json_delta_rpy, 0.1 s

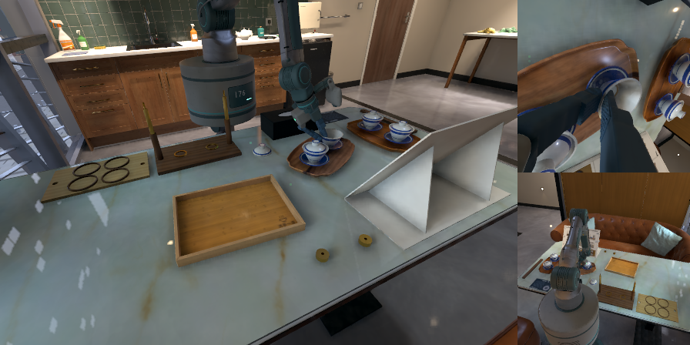R 584 12 800, 24 42 -87, 44 76 49, 5. Base. Camera 988 -703 1187, -60 57 -56, 71 71 -3

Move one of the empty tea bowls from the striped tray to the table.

{"arm": {"position": {"x": -0.4, "y": -0.1, "z": 5.6}, "grip": 0.00}}
